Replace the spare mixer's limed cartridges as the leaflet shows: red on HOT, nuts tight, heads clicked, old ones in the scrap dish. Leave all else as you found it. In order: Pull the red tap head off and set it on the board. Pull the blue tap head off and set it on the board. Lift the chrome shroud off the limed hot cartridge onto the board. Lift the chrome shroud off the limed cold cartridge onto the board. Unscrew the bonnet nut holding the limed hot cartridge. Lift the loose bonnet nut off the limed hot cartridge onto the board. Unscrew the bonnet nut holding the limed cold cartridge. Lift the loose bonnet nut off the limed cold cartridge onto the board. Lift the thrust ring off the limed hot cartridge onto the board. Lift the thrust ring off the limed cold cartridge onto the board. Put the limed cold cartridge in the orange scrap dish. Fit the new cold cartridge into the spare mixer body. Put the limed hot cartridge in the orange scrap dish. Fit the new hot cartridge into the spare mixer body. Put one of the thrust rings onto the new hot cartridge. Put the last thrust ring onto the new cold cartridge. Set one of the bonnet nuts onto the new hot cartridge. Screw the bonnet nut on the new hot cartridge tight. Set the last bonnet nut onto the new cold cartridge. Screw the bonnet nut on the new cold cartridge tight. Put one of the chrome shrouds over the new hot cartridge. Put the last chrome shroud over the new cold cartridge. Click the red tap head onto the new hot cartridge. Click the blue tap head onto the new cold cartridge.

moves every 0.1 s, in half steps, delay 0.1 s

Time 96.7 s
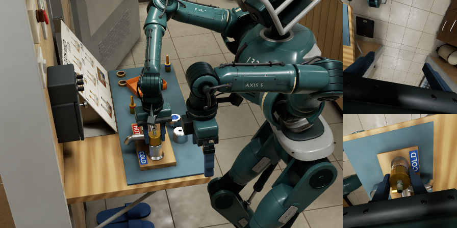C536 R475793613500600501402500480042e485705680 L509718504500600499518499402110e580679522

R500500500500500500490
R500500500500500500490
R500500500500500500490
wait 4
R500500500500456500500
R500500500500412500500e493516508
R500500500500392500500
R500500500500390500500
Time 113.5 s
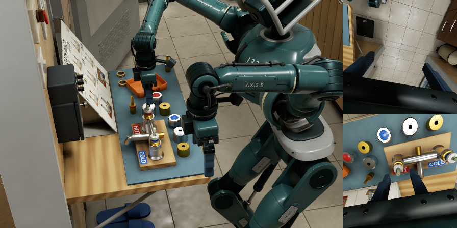C536 R469777649501600500518500402043e491706720 L509718504500600499518499402110e580679522

hold
hold
R500524500
R501546497
R501556497
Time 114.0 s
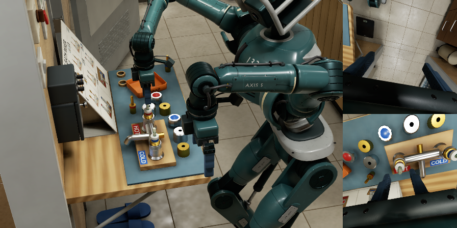C536 R469778650500600500517500402043e490706720 L509718504500600499518499402110e580679522

R499550498e491514491
R500534500
R500518500
hold
hold
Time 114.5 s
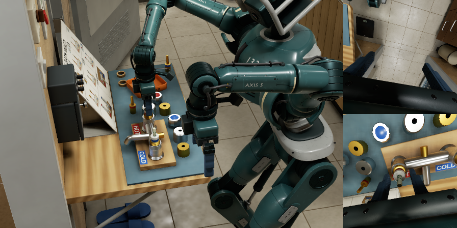C536 R469789649500600500518500402043e488710718 L509718504500600499518499402110e580679522

R500500500500502500460
R500500500500502500460
R500500500500500500460
hold
hold
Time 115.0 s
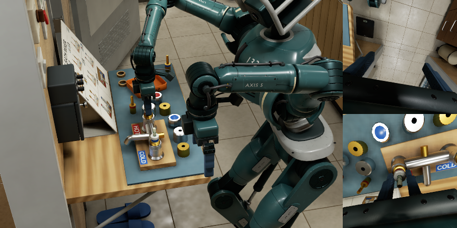C536 R469789650500600500517500401026e488710718 L509718504500600499518499402110e580679522

hold
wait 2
R500488500
R500476500
R500460500
R500450500
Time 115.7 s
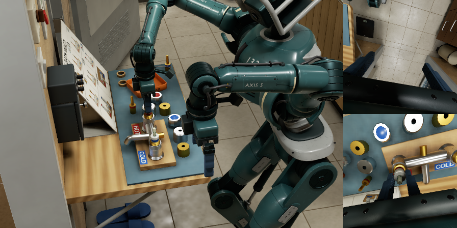C536 R469786650500600500517500401026e489709719 L509718504500600499518499402110e580679522

R501446502
R503448501
R500466500
hold
hold
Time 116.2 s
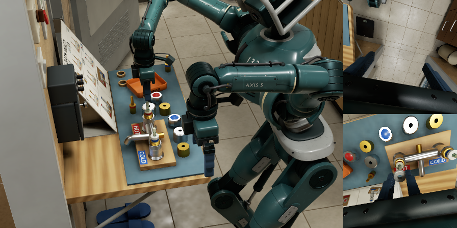C536 R469774650500600500517500401026e491705720 L509718504500600499518499402110e580679522

hold
R475500521
R447502540e506506515
R428520555
R422540558
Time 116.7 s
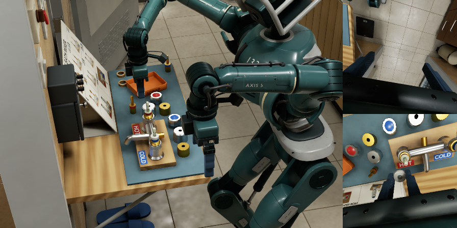C536 R462775655501600500517500401026e492706722 L509718504500600499518499402110e580679522

R431566553
R444584544501500502500
R460600531e484546495
R472606520e484546491
R485602510e483544486
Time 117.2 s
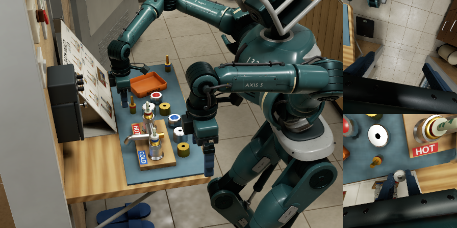C536 R447796667501600500517500401026e489717725 L509718504500600499518499402110e580679522

R493584504e486540487
R497558499e493524492
R500534500
R500516500
R500508500
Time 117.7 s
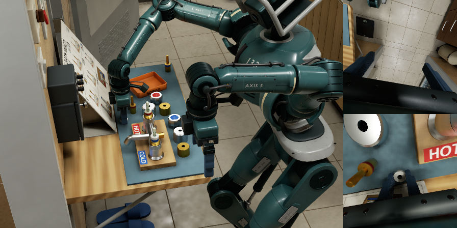C536 R446813668500600500517500401026e487725722 L509718504500600499518499402110e580679522

R500504500
hold
hold
R500500500500500500512
hold
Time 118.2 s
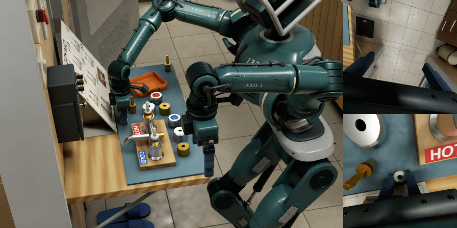C536 R446813668500600500517500401027e486726722 L509718504500600499518499402110e580679522

hold
hold
R500498500
R500484500
R501466497500500500505
R507438487
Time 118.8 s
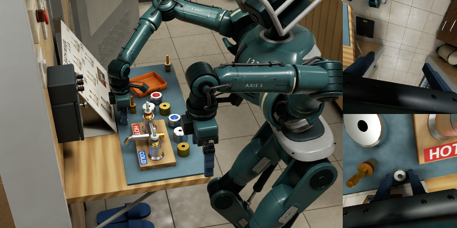C536 R446811668500600500517500401038e487725722 L509718504500600499518499402110e580679522

R516420475
R525412454e502454487
R534420438e496454472
R539430426e493460463
R545442419e491464450
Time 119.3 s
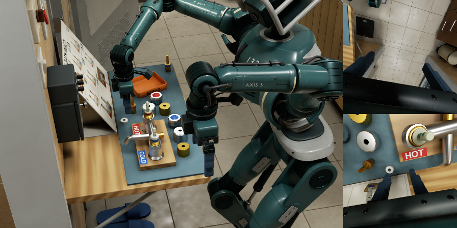C536 R451791657500600500517500401043e487715720 L509718504500600499518499402110e580679522

R548448412
R547454411
R550462409
R551468406
R550474404e495476421
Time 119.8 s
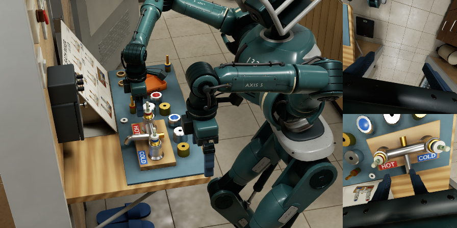C536 R464779634500600500517500401043e485708706 L509718504500600499518499402110e580679522

R549480407e499480419
R543496420e499492428
R533510439e499502444
R519510467
R507504487
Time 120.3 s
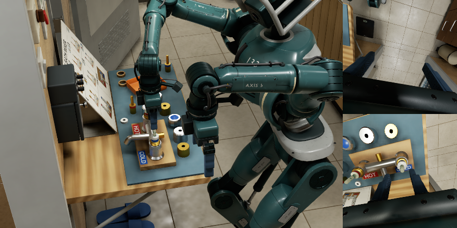C536 R475777613500600501517501401043e485704686 L509718504500600499518499402110e580679522

hold
hold
R499522503
R499544503
R498556501
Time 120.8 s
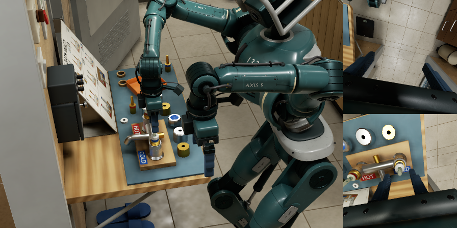C536 R475780613500600500517500401043e484705685 L509718504500600499518499402110e580679522

R500552500
R500536500
R500516500500500500500
R500504500
hold
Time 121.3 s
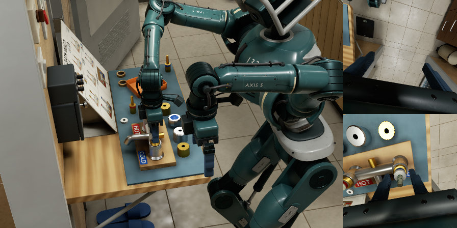C536 R475789613500600500517500401043e482711684 L509718504500600499518499402110e580679522

R500500500500500500460
R500500500500500500460
R500500500500500500461
hold
hold
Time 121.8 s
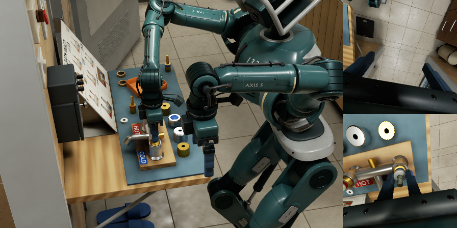C536 R475789613500600500517500401026e482711684 L509718504500600499518499402110e580679522

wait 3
R500490500
R500476500
R500460500e508476502
R502450499
R502444499
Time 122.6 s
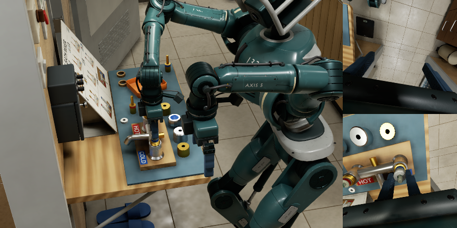C536 R475785613500600500517500401026e483708684 L509718504500600499518499402110e580679522

R501448502
R500466500
hold
R500500500
hold
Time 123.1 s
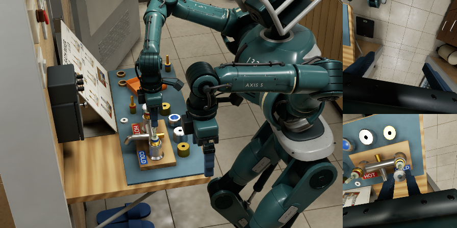C536 R475774613500600500517500401026e485704686 L509718504500600499518499402110e580679522

hold
hold
R531500490
R562504480
R585520472e509486466
R588542470e507494455
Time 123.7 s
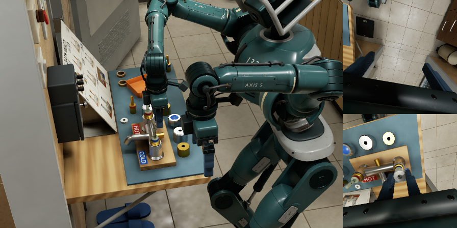C536 R481775611500600500517500401026e485703684 L509718504500600499518499402110e580679522

R579566473
R564586479
R544600485
R529604491e493548458
R515600494e494548464
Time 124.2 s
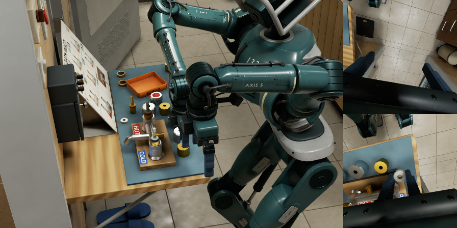C536 R500793605500600501517501401026e485708672 L509718504500600499518499402110e580679522

R507584496500500500500e495544473
R502558499e496534484
R500534500e498518492
R500516500
R500508500
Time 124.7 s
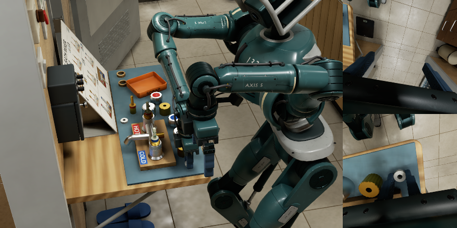C536 R502812604500600501517501401026e484718665 L509718504500600499518499402110e580679522

R500504500
hold
hold
R498502501500500500512
hold
hold
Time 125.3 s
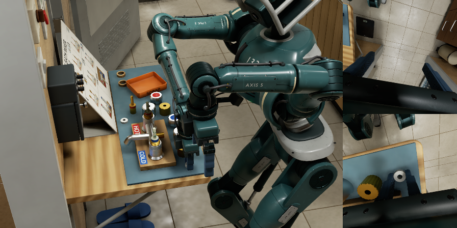C536 R502813604500600501517501401026e484718665 L509718504500600499518499402110e580679522

hold
R500494500
R500480500
R496454500500500500490
R489426504
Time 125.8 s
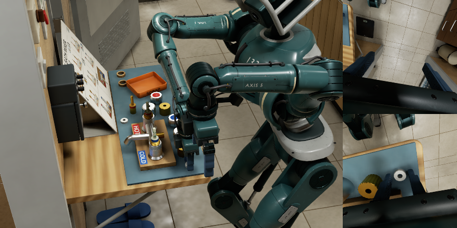C536 R502811604500600501517501401038e484717666 L509718504500600499518499402110e580679522

R479412507e504452537
R466408512e505452543
R452412517e504460545
R443416520e504468548
R435422522e503476544
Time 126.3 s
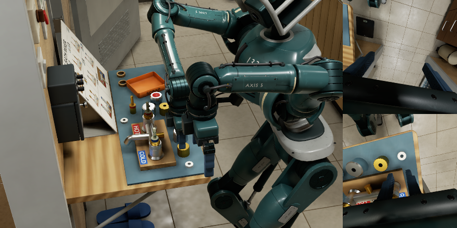C536 R495790606500600500517500401028e485706675 L509718504500600499518499402110e580679522

R427432524e503482539
R428456523
R440490519
R461510512
R482508505
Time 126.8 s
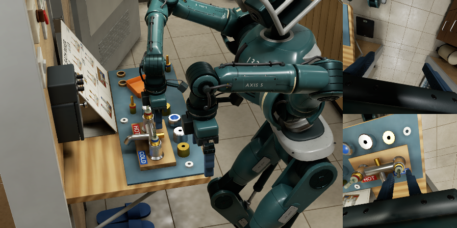C536 R477776612500600500517500401028e485703685 L509718504500600499518499402110e580679522

hold
hold
R500502500
hold
R500504500
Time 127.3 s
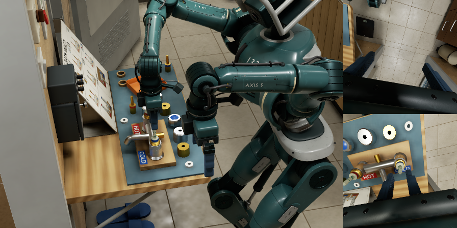C536 R475777613500600501517501401028e485704685 L509718504500600499518499402110e580679522

R500520500
R502540499
R500550500
R500548500
R500534500
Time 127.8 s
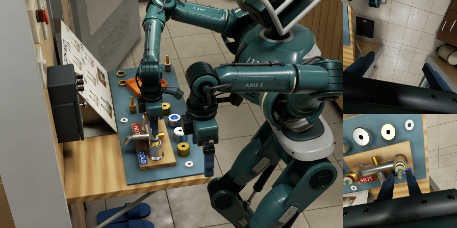C536 R475784613500600501517501401028e483708684 L509718504500600499518499402110e580679522

R502516499
R500506500
hold
hold
R500498500500500500472
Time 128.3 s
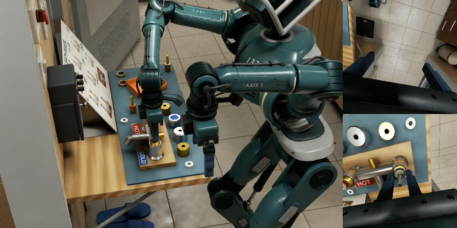C536 R475789613500600501517501401028e483710684 L509718504500600499518499402110e580679522

hold
hold
hold
hold
hold
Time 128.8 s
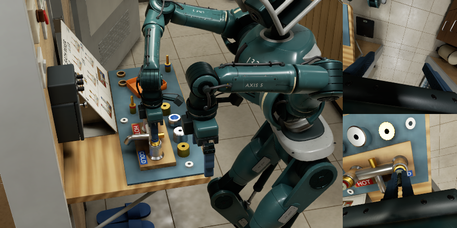C536 R475789613500600501517501401009e483710684 L509718504500600499518499402110e580679522

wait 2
R500490500
R500478500e505484502
R500466500e507478505
R500462500e507480505
R500458500e507480505
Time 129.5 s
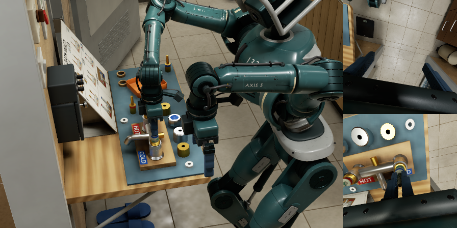C536 R475784613500600501517501401009e483708684 L509718504500600499518499402110e580679522

R500462500
R500476500
R500492500
hold
hold
R500474516
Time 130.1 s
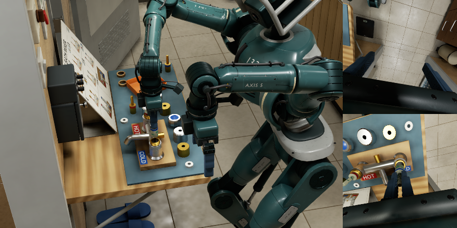C536 R475777613500600501517501401009e485704685 L509718504500600499518499402110e580679522

R499452539
R497446570
R496458593e518478591
R496468605e523484601
R495480608e528494601
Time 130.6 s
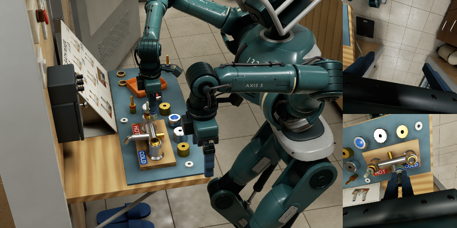C536 R474768626500600500517500401009e487700699 L509718504500600499518500402110e580679522

R496488609e532504601
R495492612e537512601
R495496612e542518598
R494500610e546524593
R496506609e550530587
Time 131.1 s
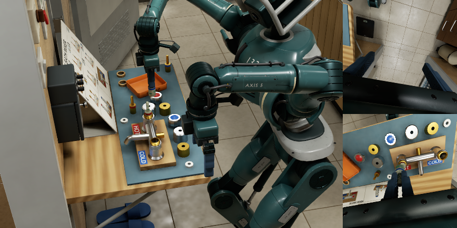C536 R473764655500600500517500401009e496701726 L509718504500600499518500402110e580679522

R494510610e555536584
R494514610e556544579
R494516610e559544570
R495522608e562546564
R495528608e563550557
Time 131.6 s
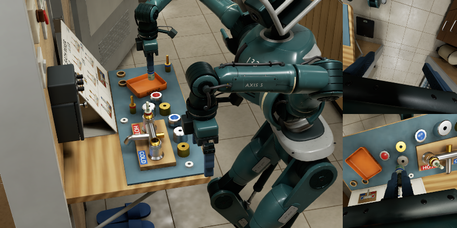C536 R472767684501600500517500401009e511712748 L509718504500600499518499402110e580679522

R496534605e561552549
R495540603e559550541
R495552599
R493560592
R496572580501500502500
